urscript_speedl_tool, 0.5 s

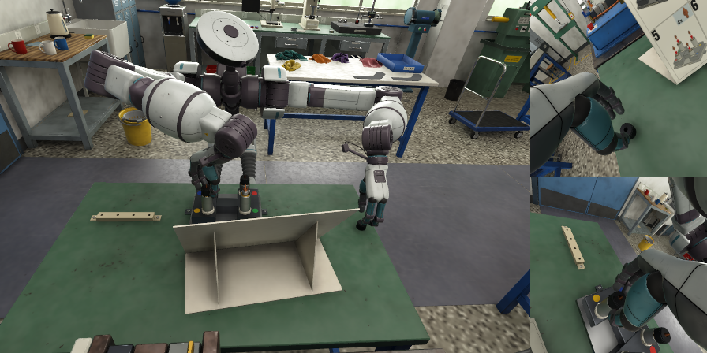R -143 571 718, 1 100 0, -69 0 72, 39, tips 21 29 153, 34 88 154, 9 88 154. L 373 653 723, 0 100 0, -7 0 100, 39, tips 22 -28 153, 33 -87 155, 9 -88 155. Base. Camera 717, 4 58 81, 100 -6 0

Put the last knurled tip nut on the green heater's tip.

speedl(in_tool([0.001, 0.000, 0.000, -0.01, 0.00, -0.01]), a=5) # right
rq_move(182) # right
set_thumb([0.003, 0.006, 0.000]) # right
set_index([0.000, -0.008, 0.000]) # right
set_middle([0.000, -0.008, 0.000]) # right
speedl(in_tool([-0.002, 0.000, 0.021, 0.00, 0.00, 0.00]), a=5) # left
rq_move(172) # left
set_thumb([0.000, 0.000, 0.000]) # left
set_index([0.000, 0.000, 0.000]) # left
set_middle([0.000, 0.000, 0.000]) # left
set_base([0.000, 0.000, 0.000])
